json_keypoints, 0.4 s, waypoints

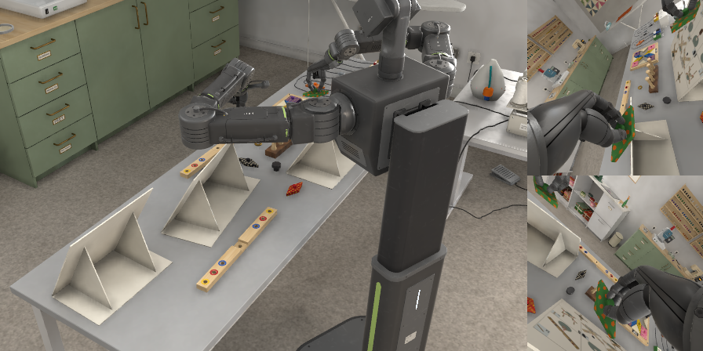R 493 -113 337, 0 0 -100, 91 42 0, 9, tips 13 27 105, 20 49 105, 6 48 105, -9 35 51, -18 34 46. L 494 187 339, 0 1 -100, -91 42 0, 8, tips 13 -28 105, 21 -47 106, 5 -50 106, -9 -34 51, -18 -34 47. Base. Camera -961 1062 1249, 69 -45 -56, -55 -83 -1
{"right": {"points": [493.4, -113.2, 456.8, 480.1, -119.1, 336.8, 506.2, -106.9, 336.8], "thumb": [13.1, 27.5, 104.5], "index": [19.8, 49.3, 105.4], "middle": [5.6, 48.4, 105.2], "ring": [-8.8, 34.6, 50.6], "little": [-17.8, 34.0, 45.8]}, "left": {"points": [494.1, 186.0, 458.6, 481.2, 192.5, 338.7, 506.3, 180.9, 338.5], "thumb": [12.8, -28.4, 104.9], "index": [20.5, -47.3, 105.9], "middle": [5.3, -49.9, 105.8], "ring": [-8.8, -34.1, 50.9], "little": [-18.0, -33.6, 46.5]}, "base": [0.0, 0.0, 0.000]}

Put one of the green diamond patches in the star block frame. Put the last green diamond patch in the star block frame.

{"right": {"points": [492.5, -111.0, 457.4, 483.2, -115.4, 337.5, 501.3, -107.0, 337.4], "thumb": [12.6, 31.6, 103.5], "index": [19.5, 47.7, 105.0], "middle": [5.3, 46.2, 104.2], "ring": [-8.9, 34.6, 50.5], "little": [-17.7, 33.6, 46.2]}, "left": {"points": [493.1, 188.2, 458.8, 483.8, 192.8, 338.8, 501.9, 184.3, 338.8], "thumb": [13.5, -34.5, 102.7], "index": [20.0, -45.2, 105.2], "middle": [5.2, -46.2, 104.3], "ring": [-8.9, -34.2, 50.6], "little": [-17.6, -33.7, 46.6]}, "base": [11.3, -44.5, -0.067]}
